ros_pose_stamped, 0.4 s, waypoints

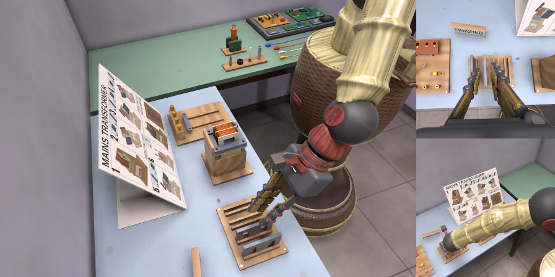R 517 454 122, 47 4 -88, 10 -100 0, 23. Base. Camera 669 705 680, -11 -67 -73, -97 22 -6
pose: {position: {x: 0.5170, y: 0.4537, z: 0.1225}, orientation: {x: -0.968, y: -0.048, z: -0.246, w: 0.010}}
gripper: {position: 0.0234}
base: {forward: 0.0000, left: 0.0000, turn_left: 0.000}

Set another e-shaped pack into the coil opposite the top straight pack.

pose: {position: {x: 0.5186, y: 0.4561, z: 0.0837}, orientation: {x: -0.967, y: -0.051, z: -0.250, w: 0.015}}
base: {forward: 0.0001, left: 0.0000, turn_left: 0.000}
